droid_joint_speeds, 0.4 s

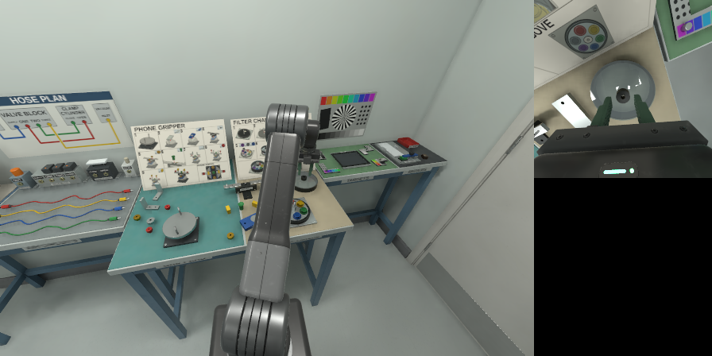R joints 16 58 48 0 73 -4, 687 -252 67, 0 0 -100, -22 -98 0, 39. Torso joints 446. Base. Camera -81 -8 648, 79 -6 -62, -8 -100 0

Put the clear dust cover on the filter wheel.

[0.00, 0.06, 0.05, 0.00, -0.11, 0.00, 0.64, 0.000, 0.000, 0.000, 0.000]
